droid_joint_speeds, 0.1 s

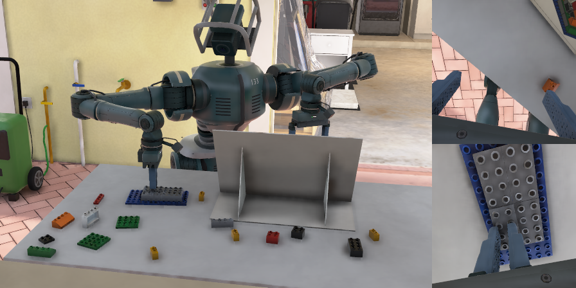R joints 97 93 -98 131 -92 89 -29, 302 -371 44, 0 -1 -100, 92 -39 1, 12. L joints 117 41 -104 115 -70 85 -109, 388 139 141, 0 -1 -100, 0 -100 1, 110. Torso joints 224. Base. Camera 1867 -756 737, -88 34 -33, 36 93 1

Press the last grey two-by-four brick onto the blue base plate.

[-0.10, 0.00, -0.07, -0.01, -0.10, -0.13, 0.00, 0.89, 0.00, -0.01, 0.00, -0.02, 0.00, 0.00, 0.00, 0.00, -0.002, 0.000, 0.000, 0.00]
